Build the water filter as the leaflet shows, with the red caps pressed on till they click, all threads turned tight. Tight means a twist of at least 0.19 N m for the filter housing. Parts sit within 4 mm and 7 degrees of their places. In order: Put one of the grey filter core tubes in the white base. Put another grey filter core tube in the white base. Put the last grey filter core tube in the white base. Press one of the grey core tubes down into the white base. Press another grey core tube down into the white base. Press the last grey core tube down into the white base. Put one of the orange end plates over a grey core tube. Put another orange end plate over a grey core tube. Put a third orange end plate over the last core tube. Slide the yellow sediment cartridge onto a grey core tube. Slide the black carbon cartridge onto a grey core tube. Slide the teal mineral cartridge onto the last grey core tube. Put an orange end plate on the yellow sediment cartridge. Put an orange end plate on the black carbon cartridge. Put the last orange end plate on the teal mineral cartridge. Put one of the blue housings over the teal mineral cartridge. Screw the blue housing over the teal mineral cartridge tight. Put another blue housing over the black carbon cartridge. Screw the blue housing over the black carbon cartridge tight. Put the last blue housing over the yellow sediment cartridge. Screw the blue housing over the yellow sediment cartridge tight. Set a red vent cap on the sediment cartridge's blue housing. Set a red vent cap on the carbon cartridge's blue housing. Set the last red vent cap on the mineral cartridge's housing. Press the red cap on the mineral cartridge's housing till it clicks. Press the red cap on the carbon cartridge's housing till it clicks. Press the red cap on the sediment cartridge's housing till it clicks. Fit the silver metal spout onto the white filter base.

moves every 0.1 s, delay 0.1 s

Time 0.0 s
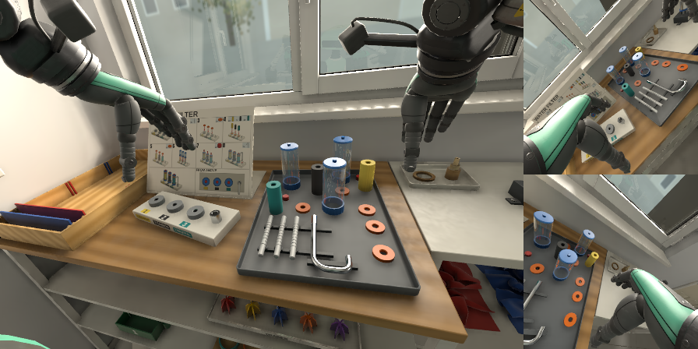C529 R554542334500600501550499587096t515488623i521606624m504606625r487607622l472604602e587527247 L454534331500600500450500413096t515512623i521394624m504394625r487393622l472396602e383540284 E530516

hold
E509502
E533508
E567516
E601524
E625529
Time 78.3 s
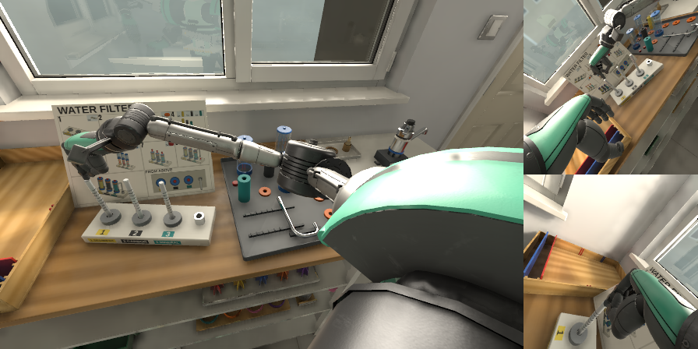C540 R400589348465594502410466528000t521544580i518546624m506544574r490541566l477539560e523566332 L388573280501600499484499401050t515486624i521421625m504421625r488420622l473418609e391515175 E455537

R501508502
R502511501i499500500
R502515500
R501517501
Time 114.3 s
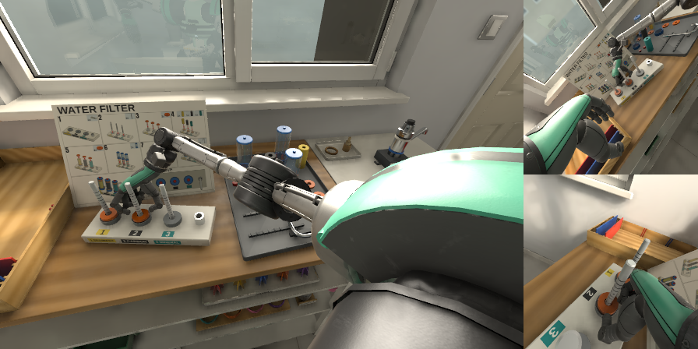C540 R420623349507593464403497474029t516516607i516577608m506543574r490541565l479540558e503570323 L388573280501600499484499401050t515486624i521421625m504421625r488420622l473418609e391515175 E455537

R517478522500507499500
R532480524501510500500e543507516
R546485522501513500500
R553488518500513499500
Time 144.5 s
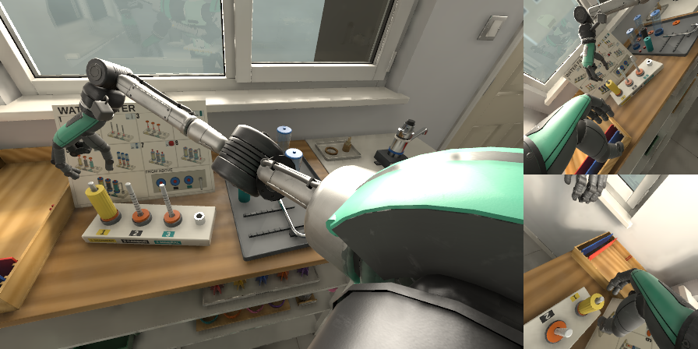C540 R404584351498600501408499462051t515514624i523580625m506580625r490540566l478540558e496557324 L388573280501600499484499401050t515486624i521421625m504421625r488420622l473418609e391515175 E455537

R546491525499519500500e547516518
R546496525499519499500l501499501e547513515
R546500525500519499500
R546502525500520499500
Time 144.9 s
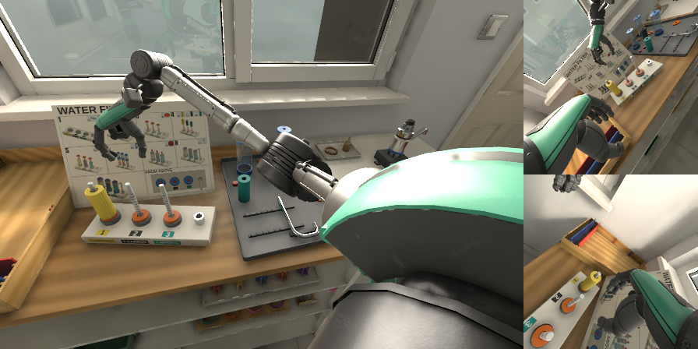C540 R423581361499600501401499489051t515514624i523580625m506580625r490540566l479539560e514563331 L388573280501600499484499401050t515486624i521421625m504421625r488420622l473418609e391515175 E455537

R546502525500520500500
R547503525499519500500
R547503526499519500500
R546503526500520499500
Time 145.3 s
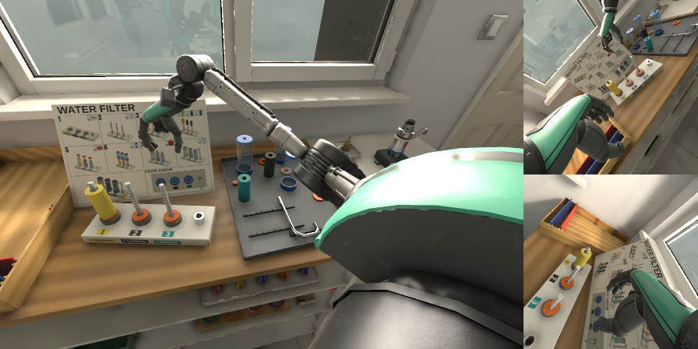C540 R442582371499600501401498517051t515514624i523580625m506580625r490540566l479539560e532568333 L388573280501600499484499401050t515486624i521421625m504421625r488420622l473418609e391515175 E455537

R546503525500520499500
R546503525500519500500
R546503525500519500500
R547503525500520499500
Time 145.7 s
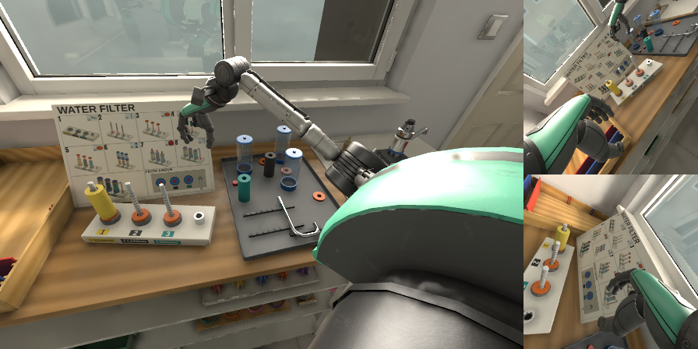C540 R461583382499600501410498544051t515514624i523580625m506580625r490540566l479539560e548568332 L388573280501600499484499401050t515486624i521421625m504421625r488420622l473418609e391515175 E455537

R547503526500520499500
R546503526500519500500
R546504525499519500500
R546504525499520500500
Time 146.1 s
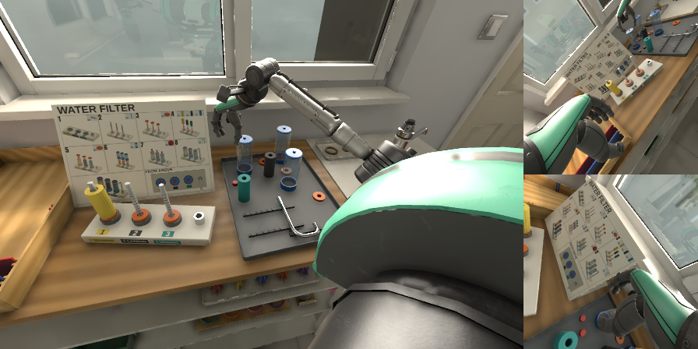C540 R480584392499600501426498567051t515514624i523580625m506580625r490540566l479539560e562565330 L388573280501600499484499401050t515486624i521421625m504421625r488420622l473418609e391515175 E455537

R546507526500520499500
R545510525500520499500
R543516524500519499500
R541522522500519500500
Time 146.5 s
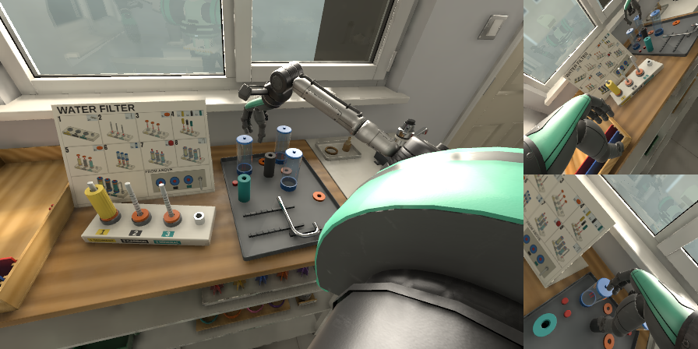C540 R499588403499600500447499585051t515514624i523580625m506580625r490540566l479539560e572560327 L388573280501600499484499401050t515486624i521421625m504421625r488420622l473418609e391515175 E455537

R533531518501519500500
R525537514501518499500
R513535508500514499500
R505526504500509500500
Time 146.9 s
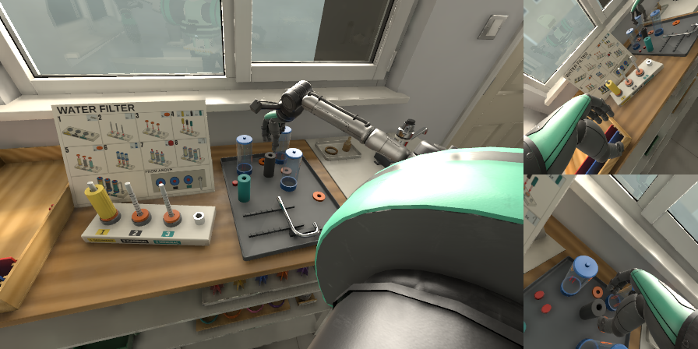C540 R511601410500600501471499596051t515514624i523580625m506580625r490540566l479539560e577560324 L388573280501600499484499401050t515486624i521421625m504421625r488420622l473418609e391515175 E455537

R501514501500504500500
hold
R500500499
hold
hold
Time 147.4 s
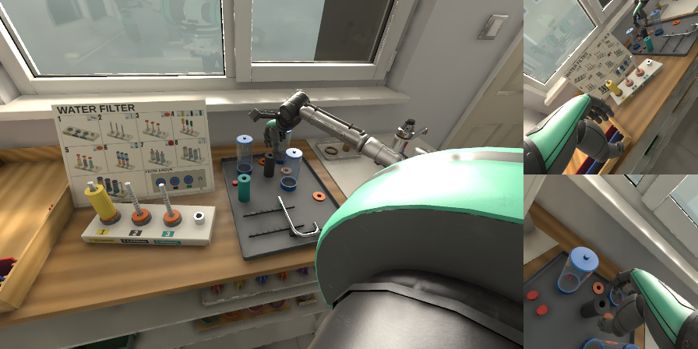C540 R512606410499600500476499597051t515514624i523580625m506580625r490540566l479539560e576563323 L388573280501600499484499401050t515486624i521421625m504421625r488420622l473418609e391515175 E455537

hold
R498509500
R497518500501501500500
R498526500
R500526500
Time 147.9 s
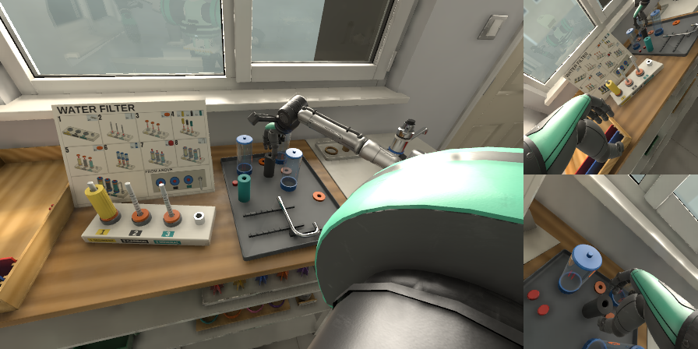C540 R511610410500600501477499597051t515514624i523580625m506580625r490540566l479539560e575565323 L388573280501600499484499401050t515486624i521421625m504421625r488420622l473418609e391515175 E455537

R500522500
R500514500
hold
hold
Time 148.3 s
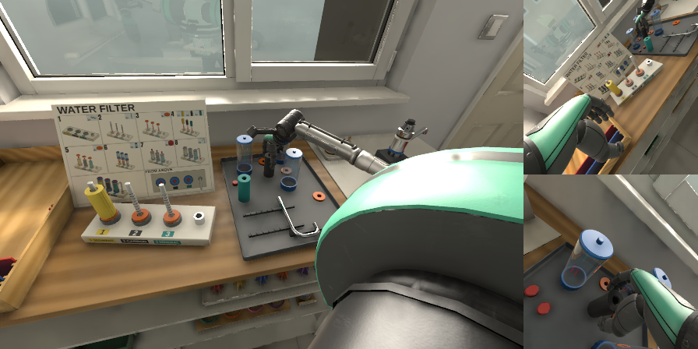C540 R511619410500600501477499597051t515514624i523580625m506580625r490540566l479539560e574568322 L388573280501600499484499401050t515486624i521421625m504421625r488420622l473418609e391515175 E455537

hold
Rt500506500i500495500m500495500
R501500500t500511500i500489500m500489500
Rt500512500i500488500m500488500
Rt500504500i500495500m500496500
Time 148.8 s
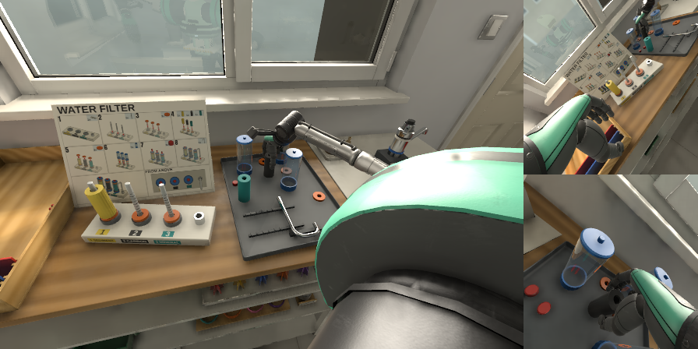C540 R511619410500600501477499597041t515519624i523575625m506575625r490540566l479539560e574569322 L388573280501600499484499401050t515486624i521421625m504421625r488420622l473418609e391515175 E455537

Rt501509498i500498499m500497498r500500499l500500499
Rt502523493i499492497m499491496r500500497l500500497
Rt503535487i498485495m499485493l501500497
Rt503532488m499484494r500500497
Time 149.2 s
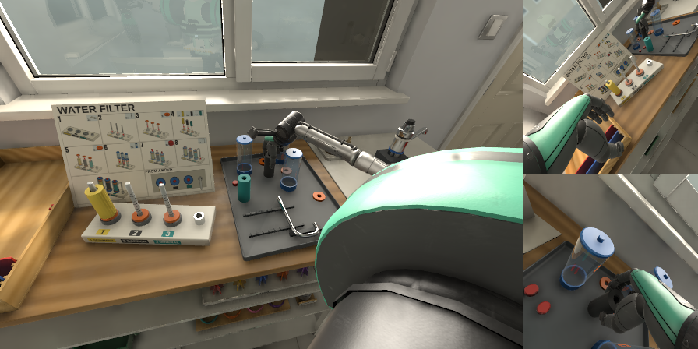C540 R512619410500600501477499597033t516524624i524571625m506572625r490540565l479539559e574569322 L388573280501600499484499401050t515486624i521421625m504421625r488420622l473418609e391515175 E455537

Rt503533488i498481495m500481493r500500497l501501497
Rr500500497
Rr500500497l500500498
Rt503534487m500482494r500500497l500500498
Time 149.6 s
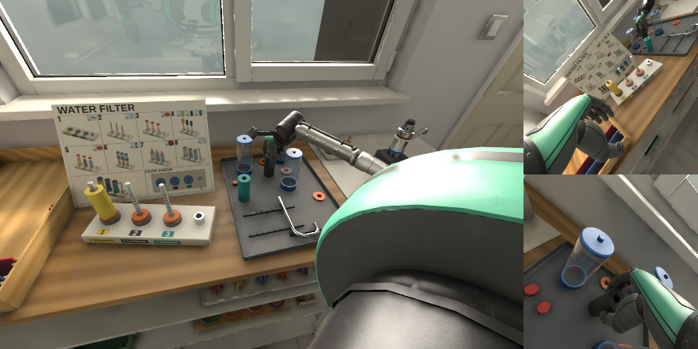C540 R512619410500600501477499597031t516524624i524570625m506571625r490540561l479540555e574569322 L388573280501600499484499401050t515486624i521421625m504421625r488420622l473418609e391515175 E455537

hold
R500495500
R500487499r500501498l500501498e503491502
R499475498
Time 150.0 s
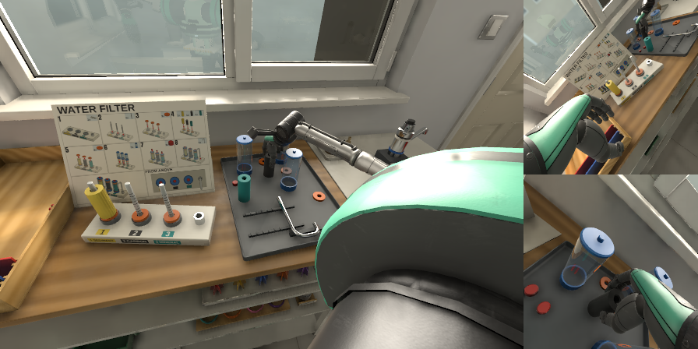C540 R512619410500600501477499597031t515524624i524570625m506571625r491540558l479540553e574568322 L388573280501600499484499401050t515486624i521421625m504421625r488420622l473418609e391515175 E455537

R498465496
R493458490i497483495r499501499l500501499
R486453482
R479455472
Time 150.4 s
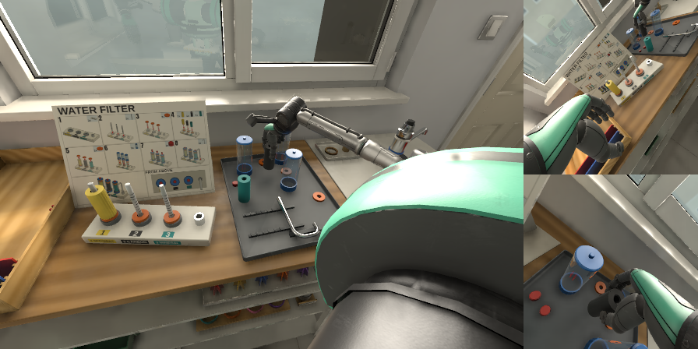C540 R510606409499600502477498597031t515524624i524570625m506571625r490541557l479541551e576563323 L388573280501600499484499401050t515486624i521421625m504421625r488420622l473418609e390515175 E455537

R473462464r500502500
R469471459
R466478456
R463483456499497500500
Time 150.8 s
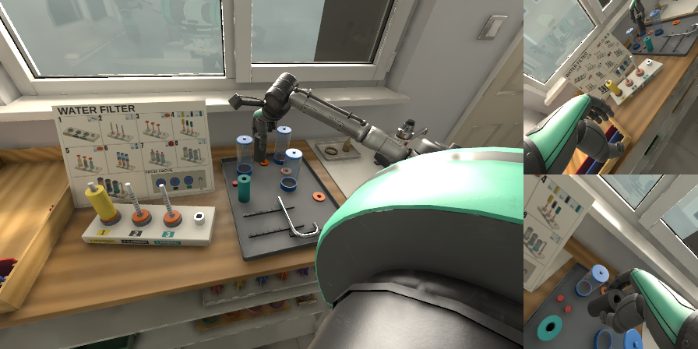C540 R500591395499600502477498597031t515524624i524570625m506571625r490543556l478541551e576559324 L388573280501600499484499401050t515486624i521421625m504421625r488420622l473418609e391515175 E455537

R461487456499494500500
R459488457499489500500
R457488460499484500500
R454488463499481500500
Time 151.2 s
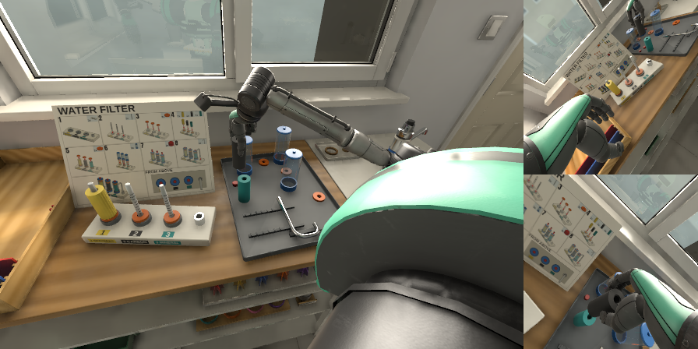C540 R484585377500600501470498595031t515524624i524570625m506571625r490543556l478541551e569564327 L388573280501600499484499401050t515486624i521421625m504421625r488420622l473418609e391515175 E455537

R452488466500480500500
R450488470500479500500
R449488473500479500500
R447488477499480501500
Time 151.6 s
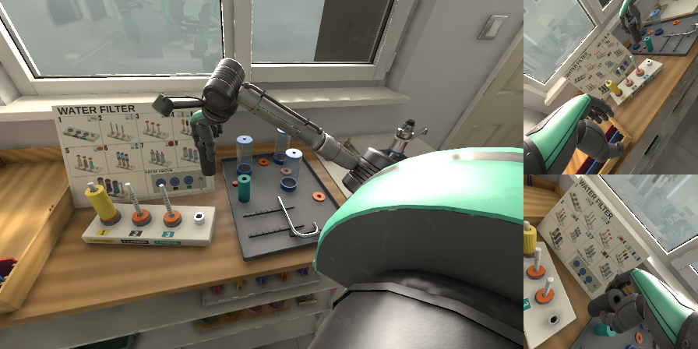C540 R465580363500600501445499583031t515524624i524570625m506571625r490543556l478541551e555569330 L388573280500600499484499401050t515486624i521421625m504421625r488420622l473418609e391515175 E455537

R446488480499480501500
R445489482500480501500
R444490483500480501500
R446493484500481501500
